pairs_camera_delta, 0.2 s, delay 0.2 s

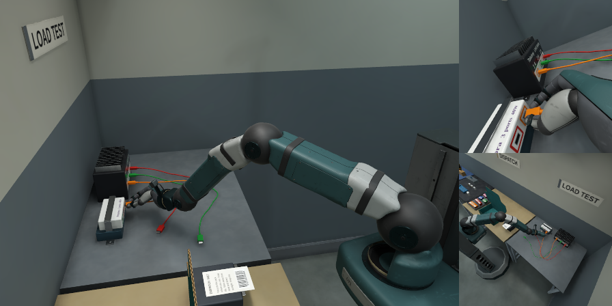R -335 168 1157, -91 41 10, -7 -37 93, 3, tips 12 35 123, 15 61 125, 6 45 63. Base. Camera 705, 0 -90 -43

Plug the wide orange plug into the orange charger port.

position x=-4 y=+3 z=+1 rotation rx=+0.1 ry=+0.0 rz=+0.0 grip=-3 thumb thumb_x=+6 thumb_y=+28 thumb_z=-13 index index_x=+6 index_y=-30 index_z=-14 middle middle_x=+0 middle_y=+0 middle_z=+0
